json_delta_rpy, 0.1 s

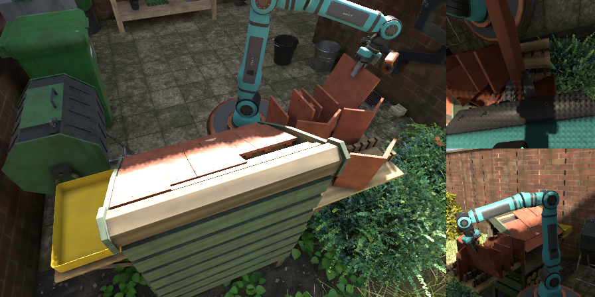R -62 497 935, 25 -21 -95, -74 59 -32, 11. Base. Camera 1204 502 1630, -57 -34 -75, -51 86 0

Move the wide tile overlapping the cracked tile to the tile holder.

{"arm": {"position": {"x": -0.7, "y": 1.2, "z": -5.0}, "grip": 0.00}}
